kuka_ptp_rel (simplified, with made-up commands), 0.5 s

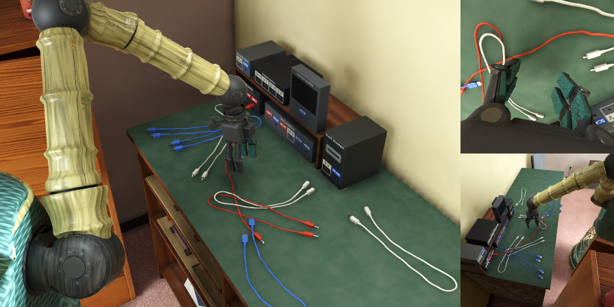R joints 141 -13 -43 117 41 -45 51, 590 -489 902, -3 -11 -99, 93 -37 1, 66. Torso joints 495. Base. Camera -583 -614 1862, 78 11 -62, 11 -99 -3

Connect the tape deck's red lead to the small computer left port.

PTP_REL {A1 2.08, A2 0.54, A3 -7.85, A4 12.01, A5 3.80, A6 1.93, A7 5.42}
